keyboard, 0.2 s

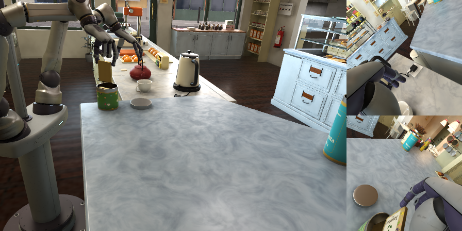R -265 272 1054, -1 100 -6, 87 -2 -49, 35, tips 17 8 137, 26 87 138, 6 33 88, -11 29 78. L -223 324 1380, 0 100 0, -100 0 -3, 106, tips 17 12 136, 28 -115 137, 6 -116 138, -18 -116 134. Camera 1473, 3 43 90, 100 -6 0

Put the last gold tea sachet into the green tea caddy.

R> d4 f10 w2 i1 q1 x15
